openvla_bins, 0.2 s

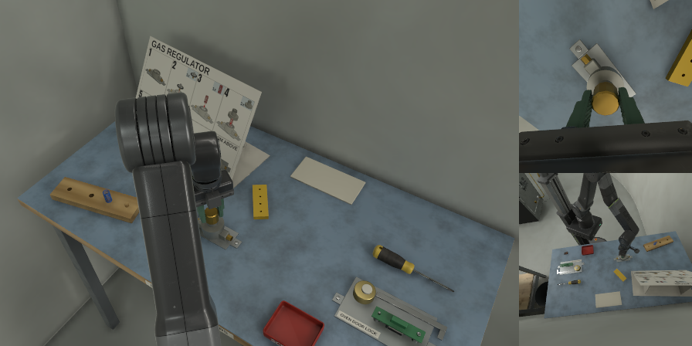R -120 103 1180, 0 68 73, 91 -30 28, 35. Base. Camera 1010, 0 -68 -73

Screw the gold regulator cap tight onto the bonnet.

128 129 128 128 129 129 1 128 128 128
